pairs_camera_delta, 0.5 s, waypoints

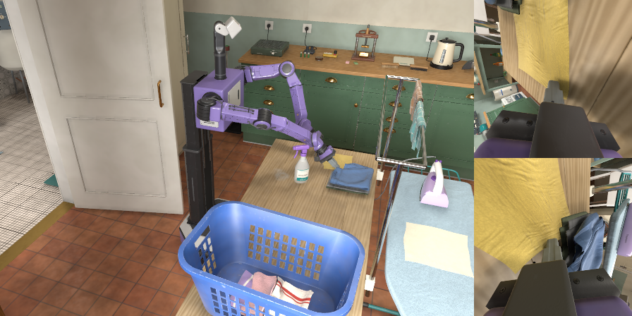R 558 50 2208, 68 72 16, 65 -49 -58, 0. L 520 -42 2362, 64 74 19, -69 45 57, 0. Base. Camera 2032, -1 -85 -53

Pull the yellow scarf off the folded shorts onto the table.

R: position x=-12 y=-2 z=+7 rotation rx=+0.2 ry=-0.4 rz=+0.5 | L: position x=-21 y=-2 z=+13 rotation rx=+0.3 ry=-0.5 rz=+0.6 | base forward=+0 left=+0 turn_left=+0.0
